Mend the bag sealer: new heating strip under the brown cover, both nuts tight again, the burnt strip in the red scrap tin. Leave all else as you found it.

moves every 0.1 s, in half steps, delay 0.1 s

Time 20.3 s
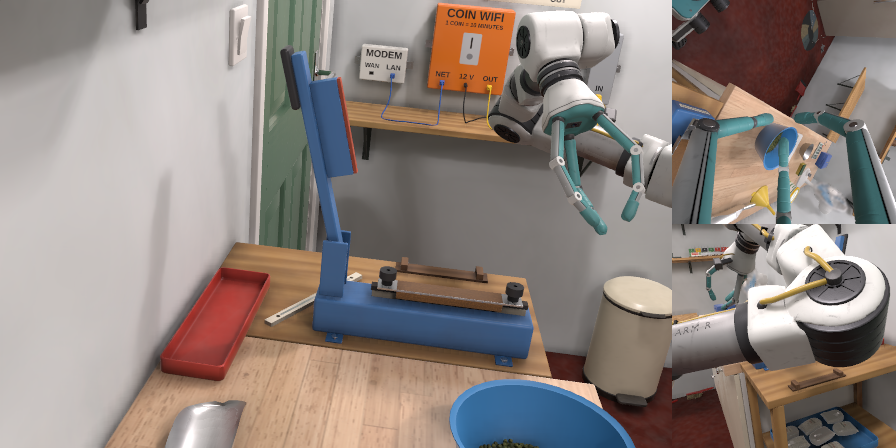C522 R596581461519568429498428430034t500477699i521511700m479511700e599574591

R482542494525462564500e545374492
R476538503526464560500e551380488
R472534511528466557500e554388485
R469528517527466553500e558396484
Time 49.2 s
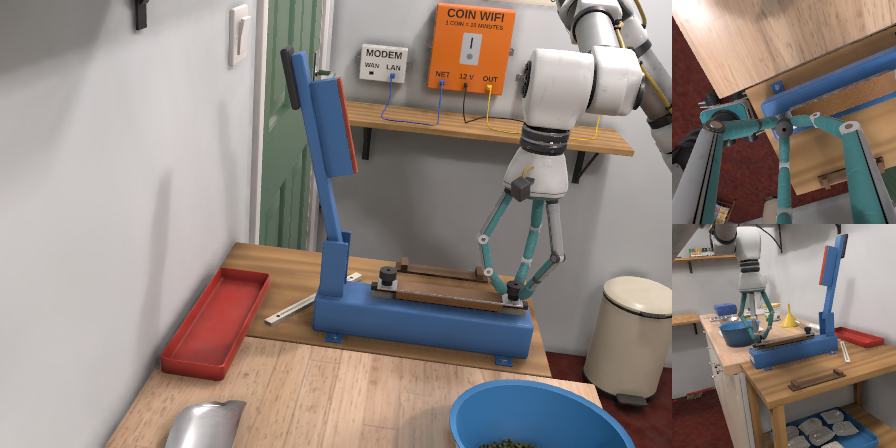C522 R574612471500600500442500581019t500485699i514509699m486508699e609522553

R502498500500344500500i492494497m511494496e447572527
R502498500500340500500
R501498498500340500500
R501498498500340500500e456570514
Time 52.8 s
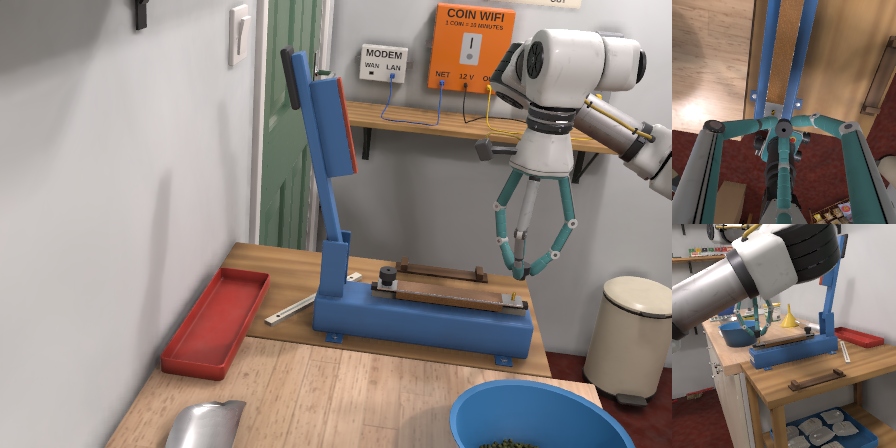C522 R577606477500600500552500586019t500484699i514509699m486508699e590554563

R526516549502634500500t500507498i491495497m510493496
R523522544502636500500t500508497m511493496e549458550
R521528538500636500500e551454544
R520532534500636500500i491495497e548460540
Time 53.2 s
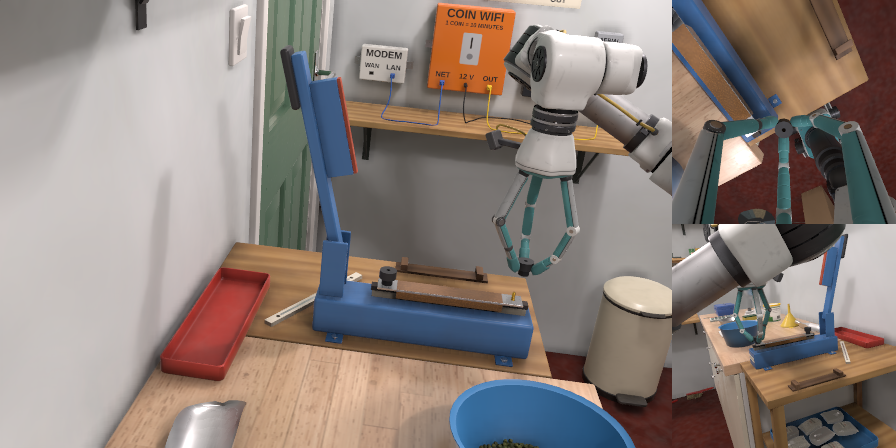C522 R581610486500600500598500519019t500485699i514509699m486508699e600545575

R518536533500634500500e547462534
R515540531500634500500e544466531
R517542531500634500500e541470527
R517548529500628500500e538472522
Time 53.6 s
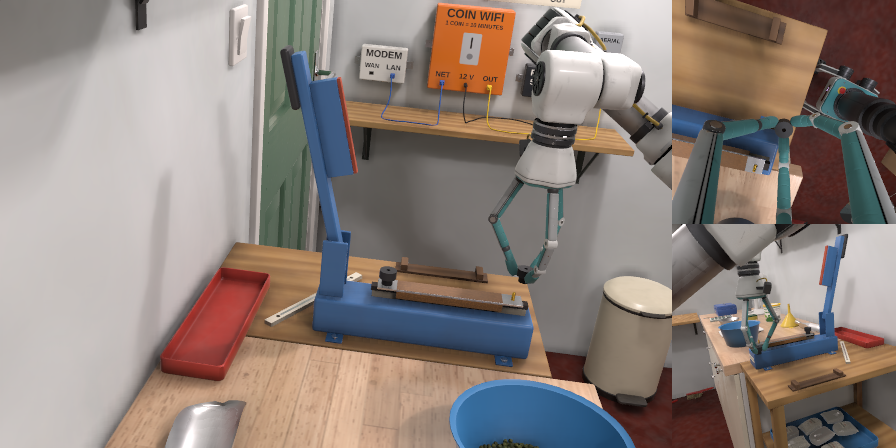C522 R583616491500600500589500455019t500485699i514509699m486508699e606540578

R515554527500616500500e529482518
R510560518500584500500e513496513
R506560509500548500500e500508508
R503552503500522500500
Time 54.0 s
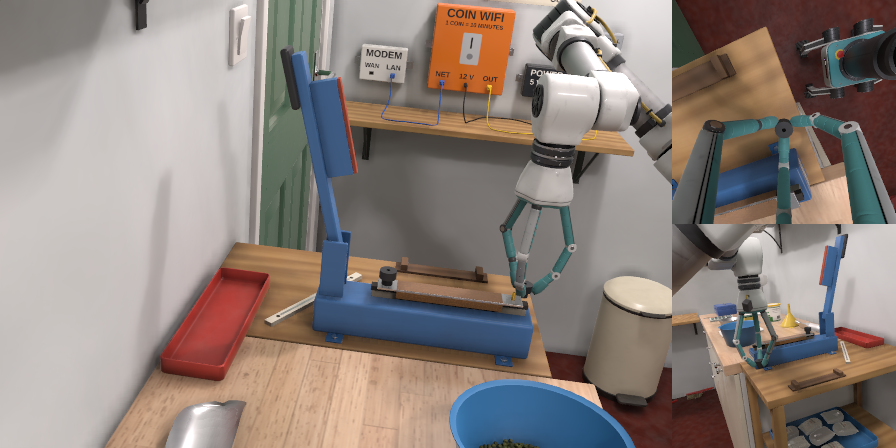C522 R585625495500600500549500413019t500485699i514509699m486508699e611536581

R502538500t500505499i493496498m508495498
Rt500502499i498499499m503498499
Rt500499500i501500500m499500500
Rt500499500i501501500m499501500
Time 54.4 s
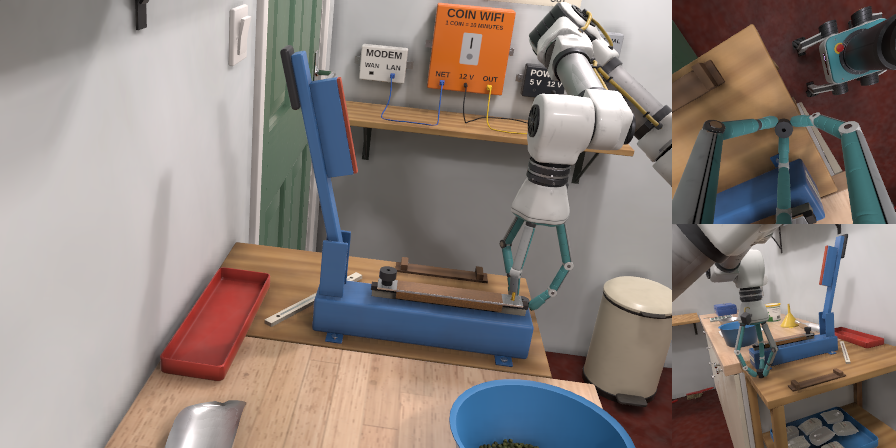C522 R586631495500600500543500410021t500484699i514509699m485508699e610538581

Rt500498500i502501500m499501500
Rt500498500i502501500m498501500
Rt500496500i504502500m496502500
Rt500496500i504502500m497502500
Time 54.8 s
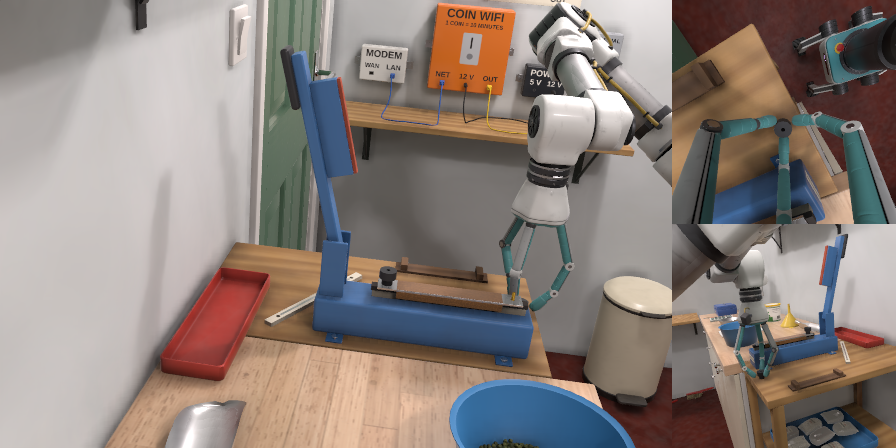C522 R586631495500600500543500410027t500481699i517511699m482510700e610538581

hold
Rt500498500
Rm499500500
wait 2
R501470498500506500500
R501444498500518500500
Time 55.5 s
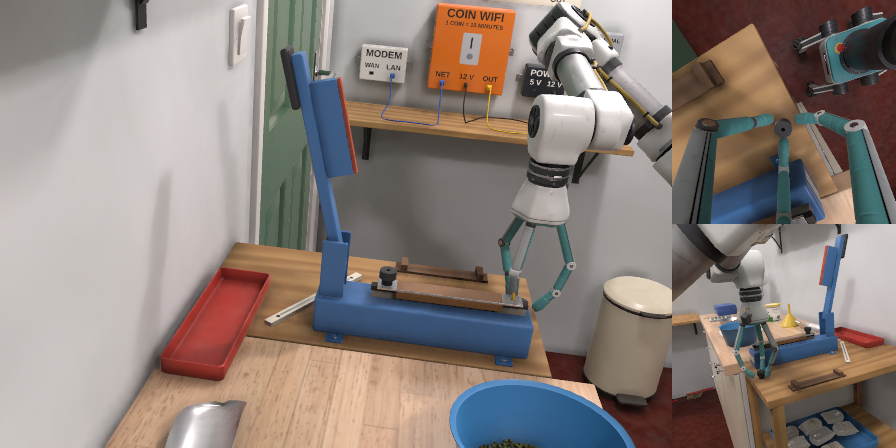C522 R585631495500600500543500410034t500477699i520512699m480511700e610538581

R501422498500552500500e538454497
R501418498500590500500e550436486
R499420496500618500500e558426476
R494426493500630500500e542450484
